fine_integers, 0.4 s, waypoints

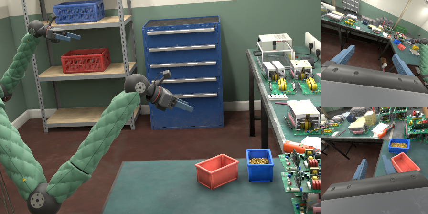R 658 -798 245, 80 -31 -51, -37 -93 -2, 44. L 684 80 417, 57 -78 -27, -79 -61 11, 110. Camera -327 -1942 761, 57 76 -32, 78 -62 -8
65805,-79842,24540,25393,-5032,14570,4387,68402,7983,41689,19274,-8486,13850,11000

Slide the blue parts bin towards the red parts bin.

75607,-89750,18848,25799,-7240,11800,4387,68404,7980,41683,19254,-8483,13862,11000
